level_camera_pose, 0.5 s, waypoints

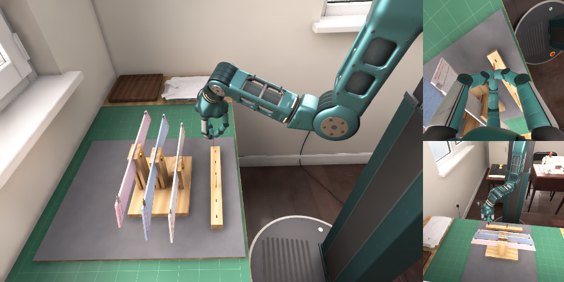R -16 535 619, 0 100 3, 50 3 -86, 0, tips 0 -7 152, 8 5 152, -8 4 152. Base. Camera 649, -3 68 74, 100 4 0
R496634405500600503550503414000t500500500i500500500m500500500 B500500500

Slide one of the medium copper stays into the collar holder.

R475614405491591540550539423000t500506497i493496496m506496496
